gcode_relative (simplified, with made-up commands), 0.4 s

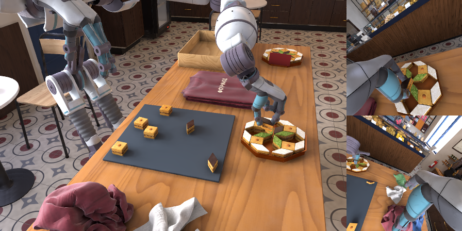R 573 -390 406, 0 0 -100, 100 0 0, 119, tips 21 -14 152, 30 130 154, 6 130 155. L 856 76 83, 0 -1 -100, -72 -69 1, 12, tips 21 -35 153, 24 -79 155, 9 -55 81. Base. Camera 1122 -764 652, -53 65 -54, 79 61 -5

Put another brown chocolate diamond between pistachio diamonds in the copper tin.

T2 G91 G1 X51.2 Y2.2 Z-9.6 A-0.1 B0.1 C12.7 S0.0
